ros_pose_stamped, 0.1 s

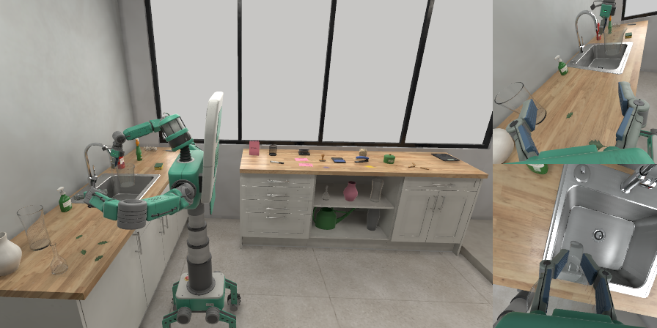R 613 -321 1148, 29 2 -96, -1 -100 -2, 23. L 491 232 1208, 53 -79 -31, -84 -55 -4, 116. Base. Camera -283 1553 1874, -1 -94 -35, -100 1 1
right_pose: {position: {x: 0.6132, y: -0.3213, z: 1.1480}, orientation: {x: -0.989, y: 0.006, z: -0.148, w: 0.010}}
right_gripper: {position: 0.0227}
left_pose: {position: {x: 0.4915, y: 0.2318, z: 1.2083}, orientation: {x: 0.708, y: -0.395, z: 0.523, w: 0.264}}
left_gripper: {position: 0.1160}
base: {forward: 0.0000, left: 0.0000, turn_left: 0.000}

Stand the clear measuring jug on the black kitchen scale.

right_pose: {position: {x: 0.5908, y: -0.3683, z: 1.1578}, orientation: {x: -0.987, y: 0.074, z: -0.143, w: -0.005}}
right_gripper: {position: 0.0000}
left_pose: {position: {x: 0.4917, y: 0.2318, z: 1.2083}, orientation: {x: 0.708, y: -0.395, z: 0.523, w: 0.264}}
